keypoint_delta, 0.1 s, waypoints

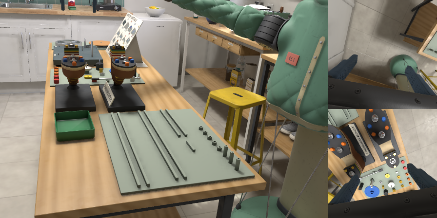R -327 141 1310, -1 100 0, -99 -1 -12, 110. L 415 150 461, 0 100 0, -45 0 89, 110. Base. Camera 1306, 3 39 92, 100 -7 0

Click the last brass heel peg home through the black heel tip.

R506489500501500501501500499 L500500500500500500500499500 B500500500
